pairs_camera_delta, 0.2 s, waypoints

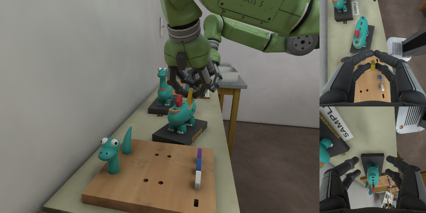R 168 -79 804, -21 98 -1, 85 18 -50, 64, tips 18 -40 146, 18 40 147, -18 40 147, -18 -40 146. L 79 -45 498, 21 61 76, 92 13 -36, 0, tips 18 9 145, 18 -5 144, -18 -10 146, -18 12 146. Base. Camera 299, 1 -95 -33

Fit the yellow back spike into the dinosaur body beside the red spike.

R: position x=+0 y=+0 z=+1 rotation rx=+0.0 ry=+0.0 rz=+0.1 grip=-1 thumb thumb_x=+0 thumb_y=+0 thumb_z=+0 index index_x=+0 index_y=-1 index_z=-1 middle middle_x=+0 middle_y=-1 middle_z=-1 ring ring_x=+0 ring_y=+0 ring_z=+0 | L: position x=+1 y=-26 z=+48 rotation rx=+0.5 ry=+2.8 rz=+1.1 thumb thumb_x=+0 thumb_y=-3 thumb_z=-2 index index_x=+0 index_y=+4 index_z=-2 middle middle_x=+0 middle_y=+10 middle_z=-5 ring ring_x=+0 ring_y=-11 ring_z=-5 | base forward=-1 left=+0 turn_left=+0.0
